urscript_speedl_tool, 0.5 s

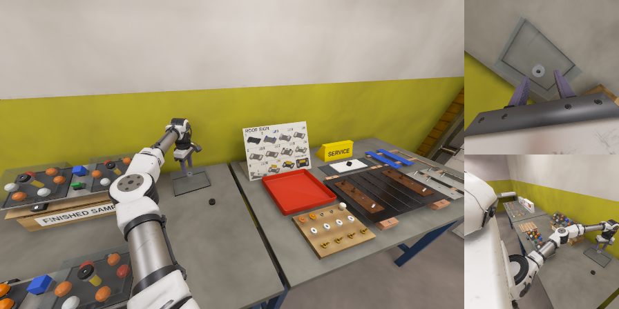R -225 472 625, -1 100 0, -23 0 -97, 48. Base. Camera 582, 0 53 85, 100 0 0

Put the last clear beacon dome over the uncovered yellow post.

speedl(in_tool([0.002, -0.011, 0.022, 0.00, 0.01, 0.00]), a=5)
rq_move(143)
set_base([0.000, 0.000, 0.000])
